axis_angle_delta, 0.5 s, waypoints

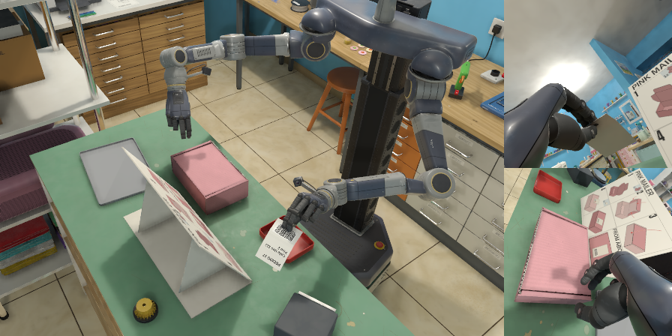R 597 -336 150, 0 0 -100, 60 80 0, 28, tips 15 25 124, 24 69 125, 6 68 125, -10 40 66, -22 39 60. L 707 193 189, 95 10 -29, -29 -3 -96, 0, tips 15 -41 124, 23 -51 125, 7 -51 125, -10 -42 56, -22 -42 51. Base. Camera 1341 625 1068, -56 -49 -67, -68 73 3

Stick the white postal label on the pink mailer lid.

right position: 0.0 0.0 0.0; gripper: 2.8; thumb: 0.0 0.0 0.0; index: 0.0 0.0 -0.1; middle: 0.0 0.0 0.0; ring: 0.0 0.0 0.0; little: 0.0 0.0 -0.1
left position: -4.1 -13.3 -1.2; rotation: -0.05 -0.09 -0.99 6.3; thumb: 0.1 -1.4 -0.5; index: -0.2 0.8 -0.3; middle: -0.1 0.8 -0.4; ring: 0.0 0.0 0.0; little: 0.0 0.0 0.0
base: 0.0 0.0 0.0
